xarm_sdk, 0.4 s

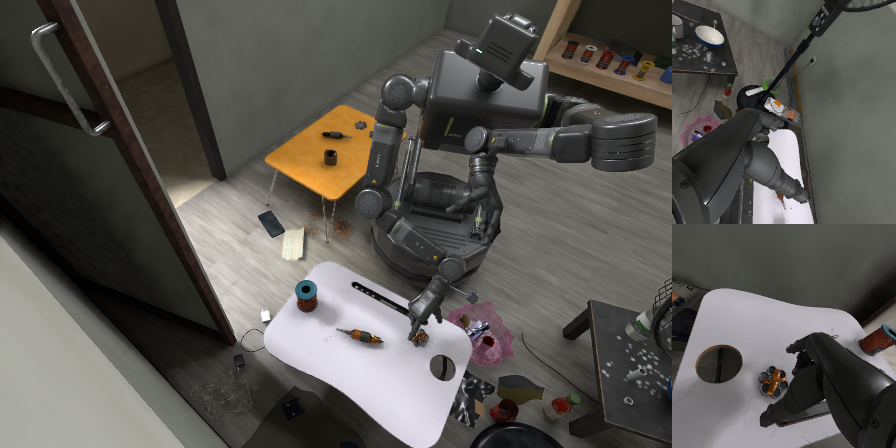R 582 -4 326, 19 17 -97, 69 -73 0, 70, tips 16 -12 123, 15 104 124, 6 43 76, -10 40 66, -22 39 59. L 479 16 714, 77 -48 -41, -33 -86 38, 96, tips 15 12 123, 21 -106 124, 4 -106 125, -13 -107 122, -28 -104 102. Camera 1119 -167 1401, -62 -15 -77, -25 97 1
right.set_servo_cartesian([582.2, -4.3, 325.6, 179.8, -14.8, 43.4])
right.set_gripper_position(624)
right.move_thumb(15.7, -12.1, 123.1)
right.move_index(15.5, 103.5, 124.5)
right.move_middle(6.4, 43.2, 76.0)
right.move_ring(-9.8, 39.9, 66.0)
right.move_little(-21.5, 39.2, 59.5)
left.set_servo_cartesian([478.8, 15.8, 714.1, 137.4, -55.8, 16.2])
left.set_gripper_position(850)
left.move_thumb(15.0, 12.0, 123.1)
left.move_index(21.1, -105.6, 124.2)
left.move_middle(4.0, -106.2, 125.3)
left.move_ring(-12.6, -106.9, 121.5)
left.move_little(-28.1, -104.4, 102.2)

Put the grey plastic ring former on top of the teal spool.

right.set_servo_cartesian([586.0, -8.5, 303.3, 179.8, -14.7, 44.4])
right.set_gripper_position(506)
right.move_thumb(14.8, -1.1, 124.0)
right.move_index(14.4, 96.5, 125.5)
right.move_middle(6.4, 43.5, 74.3)
right.move_ring(-9.8, 39.9, 66.2)
right.move_little(-21.3, 39.1, 59.7)
left.set_servo_cartesian([478.7, 15.9, 714.1, 137.4, -55.8, 16.2])
